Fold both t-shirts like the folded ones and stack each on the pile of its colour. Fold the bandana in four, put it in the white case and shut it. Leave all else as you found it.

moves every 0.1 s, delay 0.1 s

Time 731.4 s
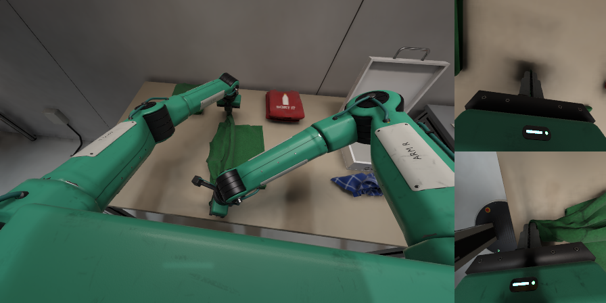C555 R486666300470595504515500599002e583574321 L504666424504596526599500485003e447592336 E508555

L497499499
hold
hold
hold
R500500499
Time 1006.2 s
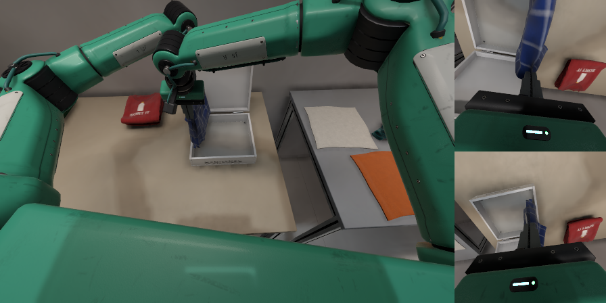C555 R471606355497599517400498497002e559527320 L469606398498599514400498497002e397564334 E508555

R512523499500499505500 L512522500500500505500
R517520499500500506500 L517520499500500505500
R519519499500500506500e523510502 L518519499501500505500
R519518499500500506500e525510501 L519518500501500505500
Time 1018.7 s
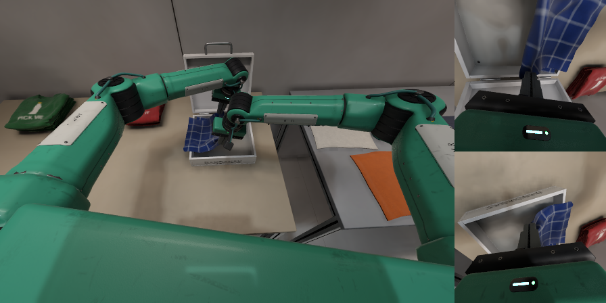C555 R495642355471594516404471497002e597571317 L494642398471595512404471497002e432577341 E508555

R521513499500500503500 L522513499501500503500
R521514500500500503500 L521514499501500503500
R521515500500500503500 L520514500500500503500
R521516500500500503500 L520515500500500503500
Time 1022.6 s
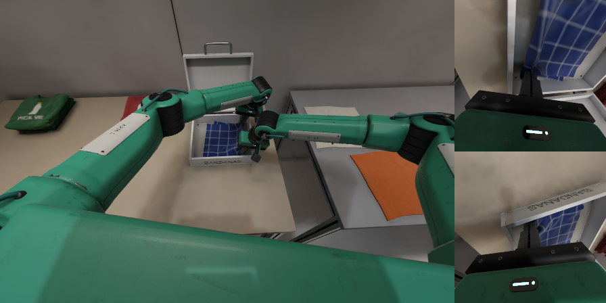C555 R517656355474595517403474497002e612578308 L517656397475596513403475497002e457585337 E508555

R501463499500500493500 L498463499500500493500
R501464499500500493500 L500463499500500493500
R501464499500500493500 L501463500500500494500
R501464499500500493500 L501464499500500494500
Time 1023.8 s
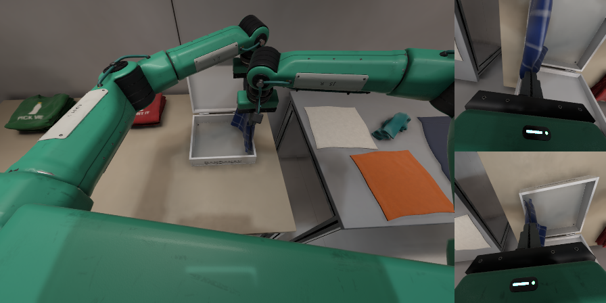C555 R523611355502599517400503497002e608546313 L522611398503599514400503497002e440568343 E508555

R523473500501500493500 L522472500501500493500
R527481500500500492500e509483492 L527481500501500492500
R531489500500500491500 L531489500500500492500
R534496500500500492500 L534497500500500492500
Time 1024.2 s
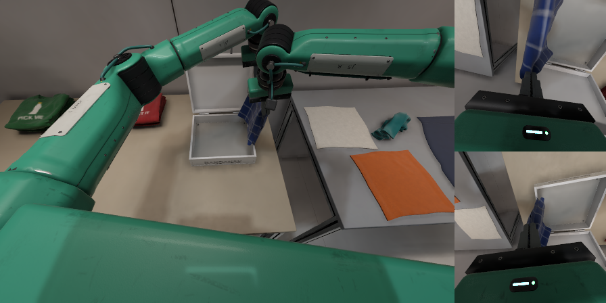C555 R533602355513598518401513497002e611538310 L532601398513598514401514497002e445564343 E508555

R536501500500500492500 L535501500501500492500
R535504500500501491500 L534504500501500491500
R531507500501500490500 L531507500501500490500
R523513500501500490500 L522513500501500490500
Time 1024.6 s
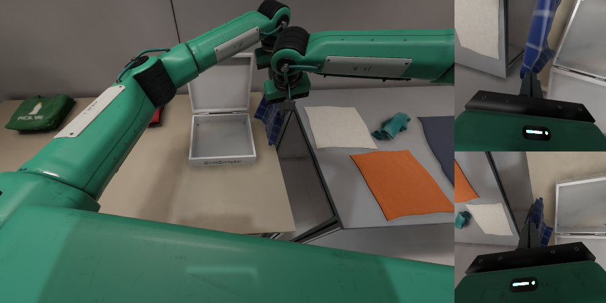C555 R548603356524595518403525497002e616536306 L546602398525596514403525497002e453565342 E508555

R514519499500500491500 L514518499501500491500
R506518499500500493500 L506518500501500493500
R502513499500500495500 L502513500501500495500
R500506499 L500506499
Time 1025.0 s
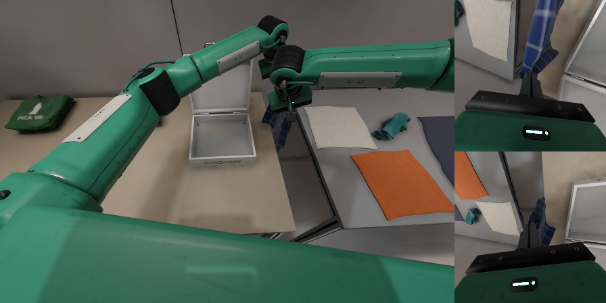C555 R554610356535592518407536497002e616537306 L553610398535592515407536497002e455571341 E508555

hold
hold
hold
hold
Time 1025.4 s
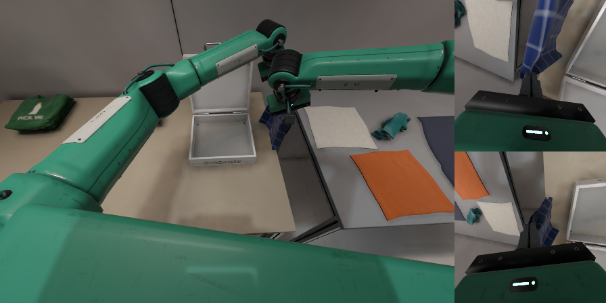C555 R554611356536592518407537497002e615538307 L553611399536592515407537498002e454573341 E508555

hold
hold
hold
hold
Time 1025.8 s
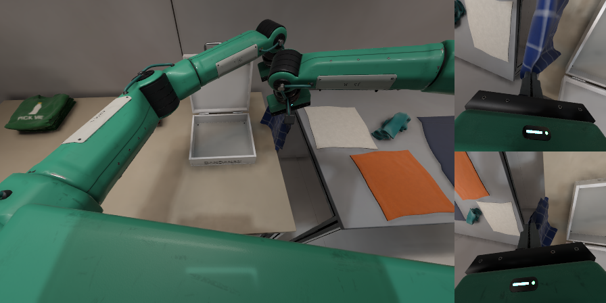C555 R554611356536592518407537497002e615538307 L553611398536592515407537498002e454573341 E508555

hold
hold
hold
hold
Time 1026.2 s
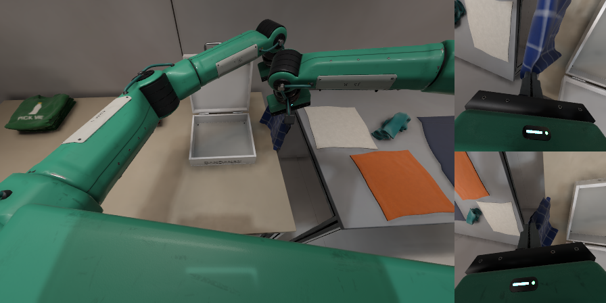C555 R554611356536592518407537497002e615538307 L553611398536592515407537498002e454573341 E508555

hold
hold
hold
hold
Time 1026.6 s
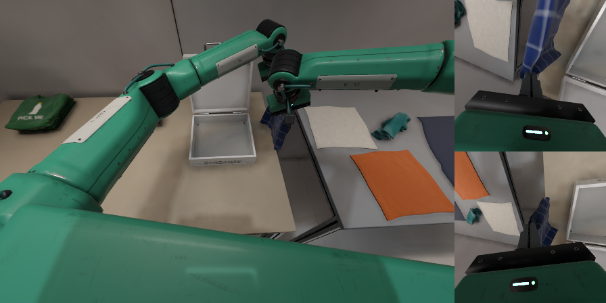C555 R554611356536592518407537497002e615538307 L553611398536592515407537498002e454573341 E508555

hold
hold
R498505498501500499500 L498504498500500499500
R497511498501500498500 L496511498500500498500
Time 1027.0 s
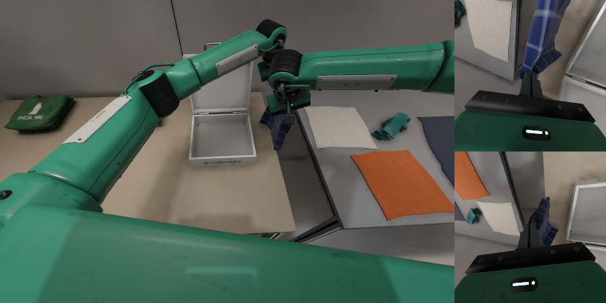C555 R554611356536592518407537497002e615538307 L553611398536592515407537498002e454573341 E508555

R492516499500500497500 L492517499500500497500e492517498
R487518499500500496500 L487518499500500496500e486520498
R480515498500500496500 L480514499500500496500e478518498
R475509498500500497500 L475508498501500496500
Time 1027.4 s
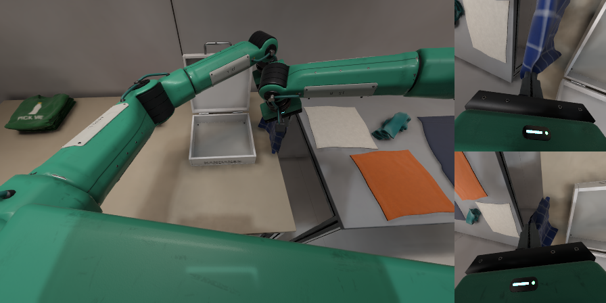C555 R550618355540590518409541497002e611541310 L549618398540590515409541497002e449578340 E508555

R472504497501500497500 L473504497501500497500
R472503497501500497500 L472503497500500497500
R473503498500500498500 L473504498
R473504498500500498500 L473505499500500498500
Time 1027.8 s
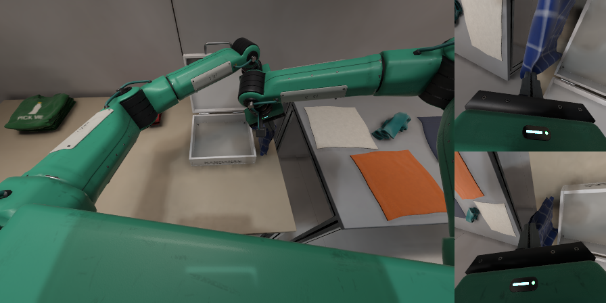C555 R539621355544588519411545497002e600543316 L538620398544588515411545498002e437583340 E508555

R474506497500500498500 L474506498500500498500
R474508497500500498500 L474507498500500498500
R475510498 L475509498500500498500
R476511498500500499500 L476511498
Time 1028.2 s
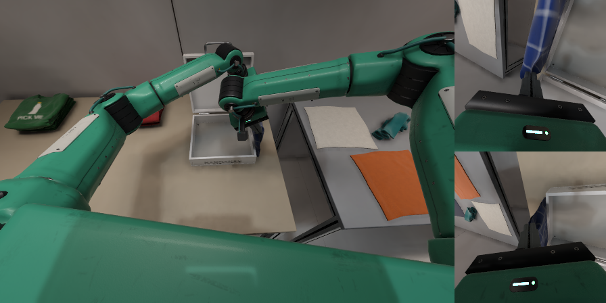C555 R528624355547587519412548497002e589545320 L527624398547587515412548498002e425587338 E508555

R476511497500500499500 L476512498500500499500
R476512497500500498500 L477512498500500498500
R477513497 L476513497
R477513498 L476512498
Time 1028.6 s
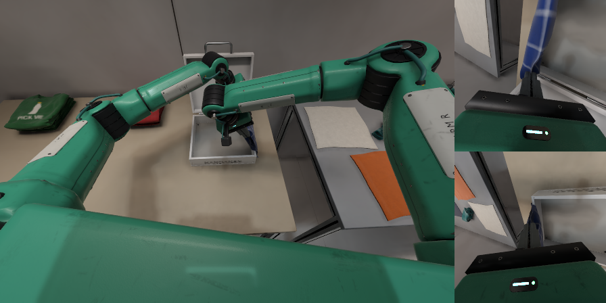C555 R518629354549585518413550497002e578550323 L517629397549586515413550497002e416590335 E508555

R477513498 L477513498
R477513498501500499500 L478513498500500499500
R478513497 L478514498
R478514497 L477514498
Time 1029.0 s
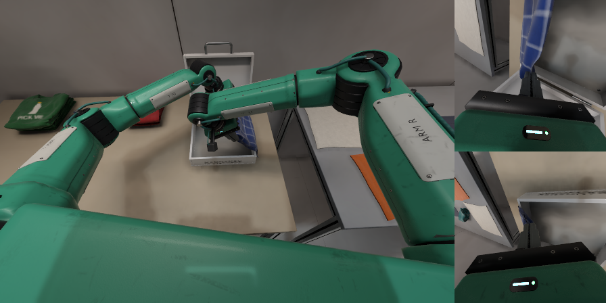C555 R508635354550585519414551498002e567554325 L507635397550585515414551497002e407593331 E508555

R478514498 L478514498501500499500
R478514498500500500500 L478514498
R478515497 L478514498
R478514497 L478515498
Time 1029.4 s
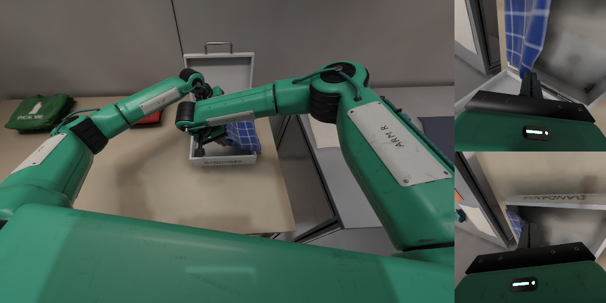C555 R498642354550585518414551498002e557560325 L497642397551585516414552498002e400596327 E508555

R479515498500499500500 L478515498
R479515498 L479514498
R479515497 L479515498
R479516498 L480516498
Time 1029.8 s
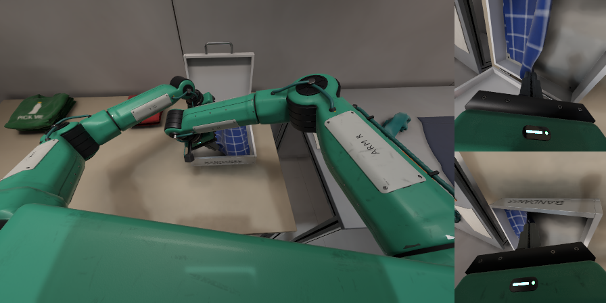C555 R489649354550584519414552497002e546566323 L488648396551585516415552498002e394598323 E508555

R481518498 L481518498
R483519498 L483519498500500501500
R486518498500500501500 L485518498
R488516498 L488516499500500501500
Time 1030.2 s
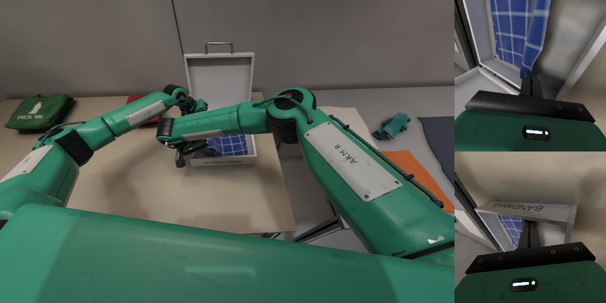C555 R481657353550585519414552497002e537572320 L480657396550585515414551498002e390600319 E508555

R492512498501500502500 L492512499500500501500
R495508498 L495509498
R499504499
R500501499 L500500499
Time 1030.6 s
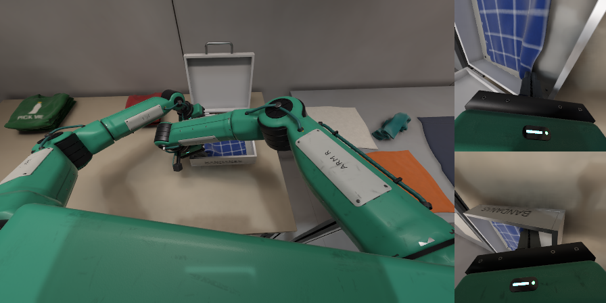C555 R478662353549585519413550497002e533576318 L476662396550586515414550498002e389602317 E508555

hold
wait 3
L502499499
R502498499 L503498500
hold
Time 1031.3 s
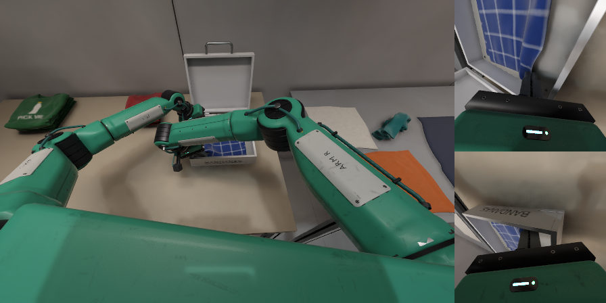C555 R477662353548585519413550497002e532576318 L477662396550586515414550498002e389602317 E508555

R502499499
hold
R501499498
hold
R501499499500500500514 L501499499500500501514
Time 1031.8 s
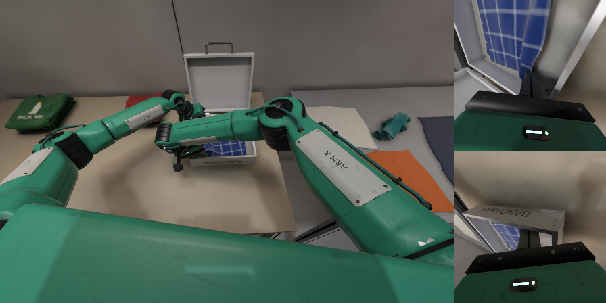C555 R478662353548585519413550497002e533576318 L477662396550586515414550498002e389602318 E508555

R501499499
hold
hold
R500497499500500500506 L500498498500500500506
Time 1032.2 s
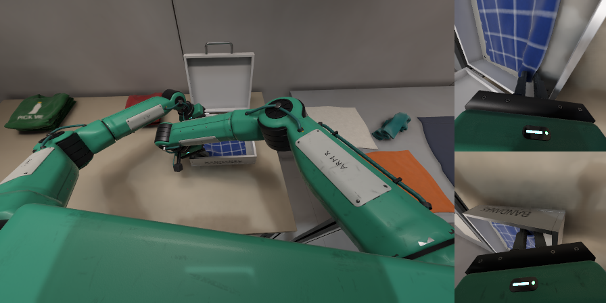C555 R478662353549585519413550497016e533576318 L477662396549586515413550498016e389602318 E508555

R499495499 L499495498
R498491498 L497491498
R495488497500500501500 L496487498
R492483497500500502500e498497500 L493482497500500501500
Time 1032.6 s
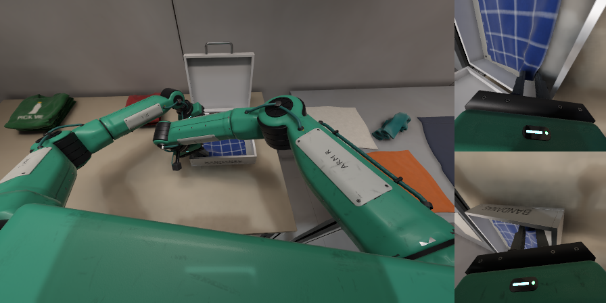C555 R477660353548585519413550497022e532575318 L476660396549586515413550497022e388601318 E508555

R490476496500500503500e500494501 L490475496500500503500e492491499
R492470494500500504504 L487470495500500504504
R497468493500500505500 L487469492500500505500
R502467493500500507504 L486470490500500505500
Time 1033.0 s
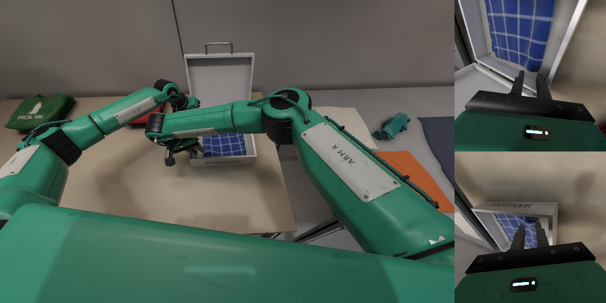C555 R473650352544588519411545497026e534571319 L471649395545588515411546497026e384597317 E508555

R505467492501500509500 L487471488500500505500
R507468491501501510500 L488472487500501506503
R509470491501501511500 L489474486500501506500
R511472491500500511503 L490477486500501506500
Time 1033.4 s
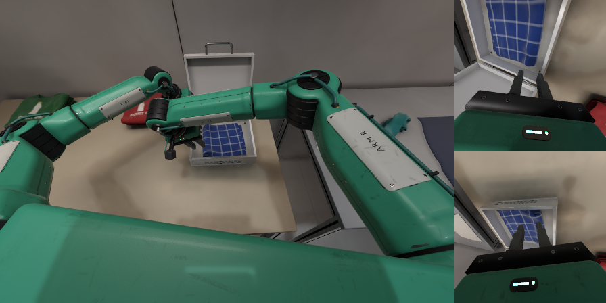C555 R475636349532593520406533498027e545563323 L465638390538591515408539498029e378590316 E508555

R513476491500500510500 L491480487500501505500
R512481492501500509500 L494484489499501504500
R510487495501501507500 L496489492499500503500
R506491497500501504500 L498493495500500502500
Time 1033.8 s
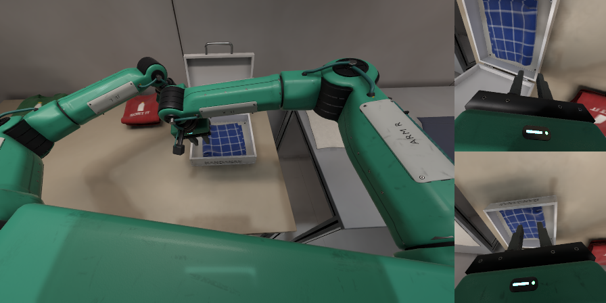C555 R479627345519596522402519498030e559558325 L461630386532594515405532499029e375585315 E508555

R503496498 L499497496
L500499498
hold
hold
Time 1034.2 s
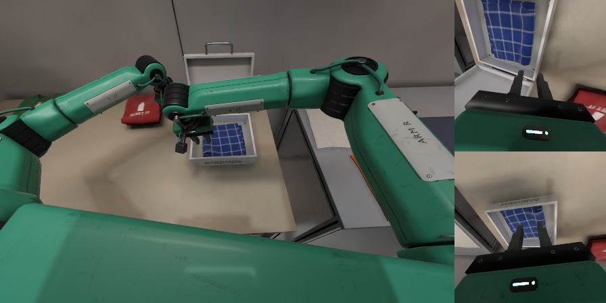C555 R480626345517596521401517499030e563557325 L460630385531594515405531499029e374584315 E508555

hold
hold
R501500499
hold
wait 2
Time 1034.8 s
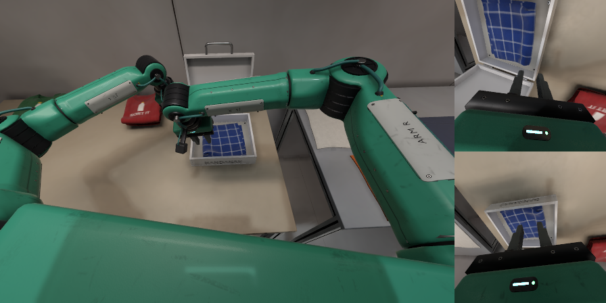C555 R480626345517596521402517499030e563557325 L461630385531594515405531499029e374585315 E508555

R503493502501503502500 L495497495500500501503
R505485506503507504503 L489494491
R507477512504511506500 L481491487501500501500
R508472516505514507500 L476490484
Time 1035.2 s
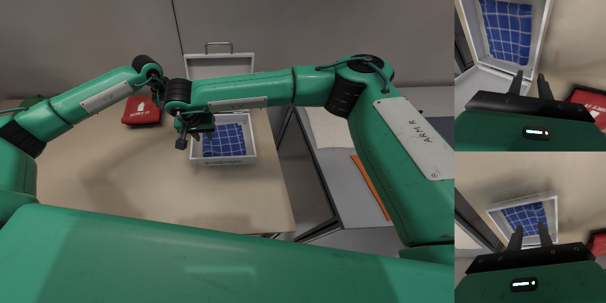C555 R481622347515596522401514506033e564556325 L457628383530594515405530499032e372584313 E508555

R509470518505515508500 L474489483501500501500
R508471520505516508500 L474489482501500501504
R508473521504516508500 L474490481500500502500
R508473522504516508503 L475491481500500502500
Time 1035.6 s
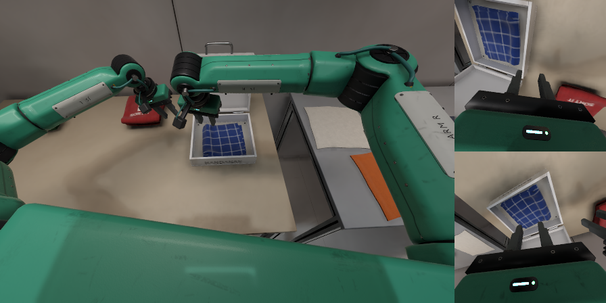C555 R484610356509596526404501529033e570552324 L446624376529594516404529500036e363580305 E508555

R508473523504516509500 L476492481
R508475523504515509500 L476492480501500501503
R507476525504515510500 L475493479
R507477525504515510500 L476493479501500501500
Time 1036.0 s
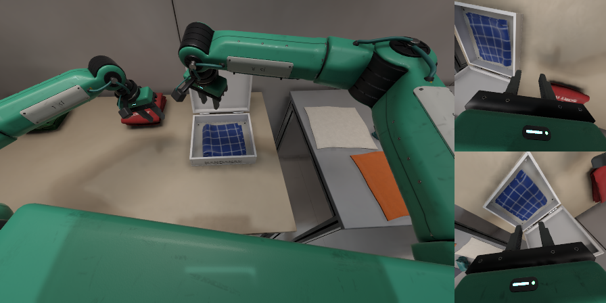C555 R488600366504595530414488550036e575548324 L435621368527595517404527500039e354575295 E508555

R507477526503516510500 L477494478500499502500
R507479526503516509500 L477495478500499502504
R506480527503515510500 L478496478501500502500
R505480527503515510500e500504500 L478496477
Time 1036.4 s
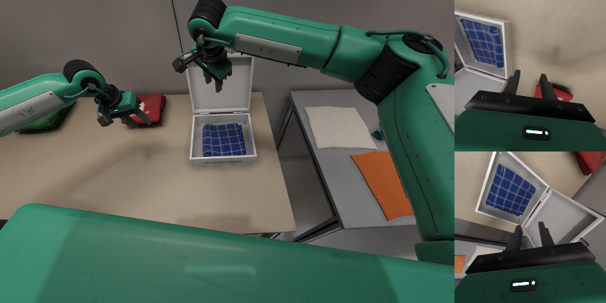C555 R490591378498594534431474567036e577547323 L424619360525595518403525499043e347569283 E508555

R505479527502515510500e498502500 L480495476501500501500
R505480528502515511500 L480495476501500502505
R505481530502515511500 L480496476
R505482531501515511500 L480497475500499502500
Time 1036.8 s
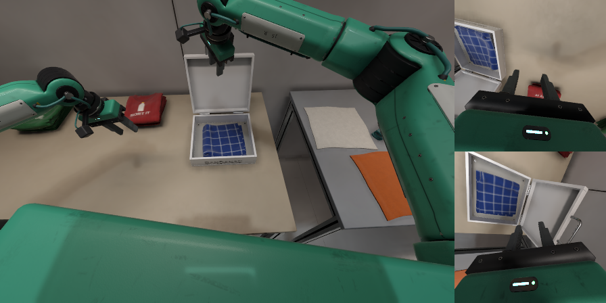C555 R492583390492592538453463580036e577547323 L415618350523595520403523500048e342561270 E508555

R504484534501514511500 L480497475501499502500
R504486537501514511500 L479497474
R505490540501514511500 L478498473500500501500
R505494542501513510500 L479499473500500501503
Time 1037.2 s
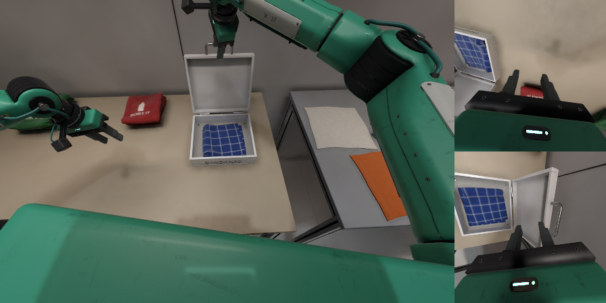C555 R494577406486590541477457587036e572546324 L406617340521595521402521499048e339552256 E508555

R505501540501511508500 L482498478e501484473
R503507535500508506500 L486498483e501490479
R503509526500505504500 L490499489
R502507516501503503500 L494499492
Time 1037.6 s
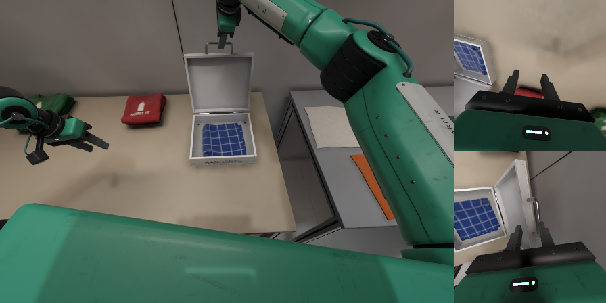C555 R495578423482589543495456589036e561547325 L398617332520596521402521499048e339543244 E508555

R502504507
hold
L501499498
hold
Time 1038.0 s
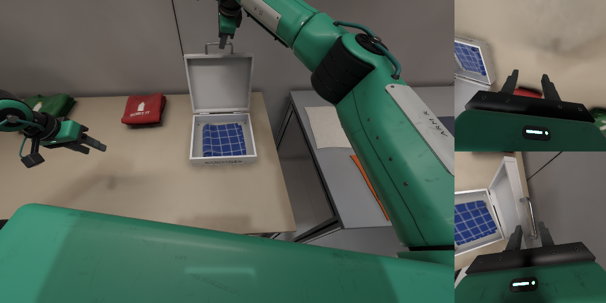C555 R496579426481588544498455589036e557547325 L397617331520596521402521499051e339542241 E508555

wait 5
R501498498
hold
hold
R501498498
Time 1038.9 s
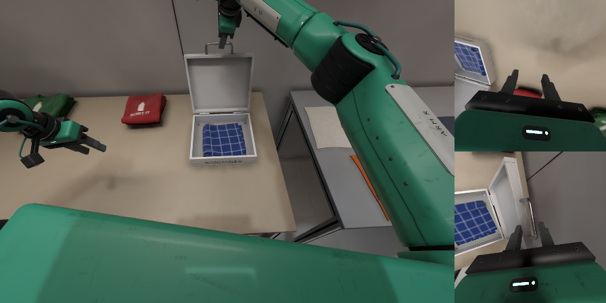C555 R495579426481588544497455589036e557547325 L397617330520596521402521499051e340542241 E508555

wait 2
R500502500
R500506502
R499511505
R499514507
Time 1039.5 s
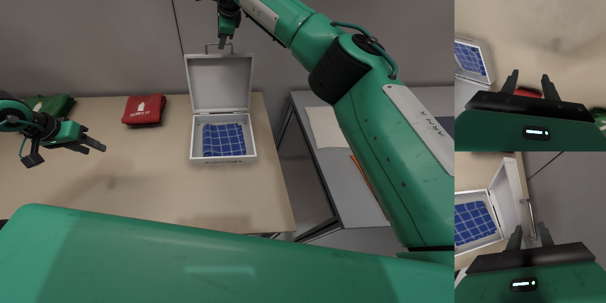C555 R495580427481588544497455589036e555548324 L397617330520596521402521499051e340542241 E508555

R498514507
R499511505
R500508503
R501505501
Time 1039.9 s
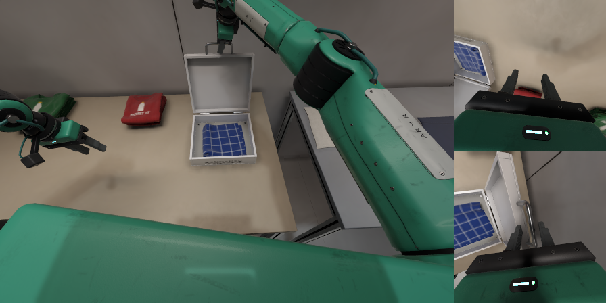C555 R494586431481588544497455589036e548550324 L397617330520596521402521499051e340542241 E508555

R501503499500500500497
hold
hold
hold
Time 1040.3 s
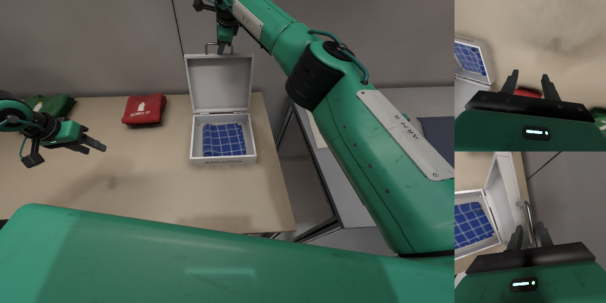C555 R494587432481588544497455589033e544550324 L397617331520596521402521499051e340542241 E508555

hold
hold
R501501499501500500497
hold
R501501499501500500497
